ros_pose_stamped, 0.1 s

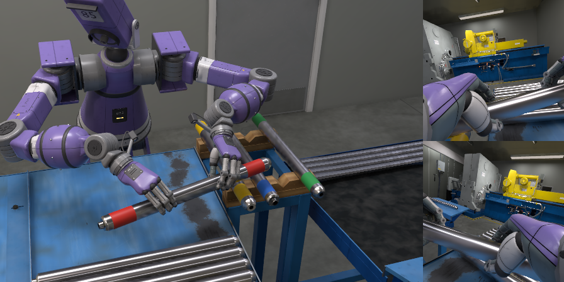R 646 21 1056, 19 52 -83, 91 24 35, 28, tips 14 23 124, 21 68 125, 4 65 125, -13 62 121. L 607 168 1058, 43 -40 -81, -90 -24 -36, 29, tips 13 -23 125, 21 -68 125, 3 -65 125, -12 -61 122. Base. Camera 1656 -219 1843, -81 29 -50, 32 95 2
right_pose: {position: {x: 0.6459, y: 0.0215, z: 1.0556}, orientation: {x: -0.552, y: -0.782, z: -0.279, w: 0.075}}
right_gripper: {position: 0.0283}
right_thumb: {thumb_x: 0.0140, thumb_y: 0.0232, thumb_z: 0.1244}
right_index: {index_x: 0.0211, index_y: 0.0680, index_z: 0.1252}
right_middle: {middle_x: 0.0039, middle_y: 0.0649, middle_z: 0.1249}
right_ring: {ring_x: -0.0126, ring_y: 0.0616, ring_z: 0.1212}
left_pose: {position: {x: 0.6065, y: 0.1683, z: 1.0583}, orientation: {x: 0.726, y: -0.615, z: 0.308, w: 0.015}}
left_gripper: {position: 0.0290}
left_thumb: {thumb_x: 0.0133, thumb_y: -0.0227, thumb_z: 0.1245}
left_index: {index_x: 0.0213, index_y: -0.0684, index_z: 0.1253}
left_middle: {middle_x: 0.0033, middle_y: -0.0652, middle_z: 0.1247}
left_ring: {ring_x: -0.0120, ring_y: -0.0613, ring_z: 0.1215}
base: {forward: 0.0000, left: 0.0000, turn_left: 0.000}

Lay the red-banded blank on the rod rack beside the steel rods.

right_pose: {position: {x: 0.6434, y: 0.0188, z: 1.0662}, orientation: {x: -0.550, y: -0.783, z: -0.280, w: 0.073}}
right_gripper: {position: 0.0136}
right_thumb: {thumb_x: 0.0183, thumb_y: 0.0606, thumb_z: 0.1098}
right_index: {index_x: 0.0204, index_y: 0.0465, index_z: 0.1175}
right_middle: {middle_x: 0.0041, middle_y: 0.0569, middle_z: 0.1209}
right_ring: {ring_x: -0.0123, ring_y: 0.0586, ring_z: 0.1201}
left_pose: {position: {x: 0.6025, y: 0.1699, z: 1.0662}, orientation: {x: 0.725, y: -0.616, z: 0.308, w: 0.014}}
left_gripper: {position: 0.0137}
left_thumb: {thumb_x: 0.0193, thumb_y: -0.0617, thumb_z: 0.1086}
left_index: {index_x: 0.0203, index_y: -0.0456, index_z: 0.1173}
left_middle: {middle_x: 0.0040, middle_y: -0.0568, middle_z: 0.1209}
left_ring: {ring_x: -0.0117, ring_y: -0.0593, ring_z: 0.1208}
base: {forward: 0.0066, left: 0.0042, turn_left: -0.102}
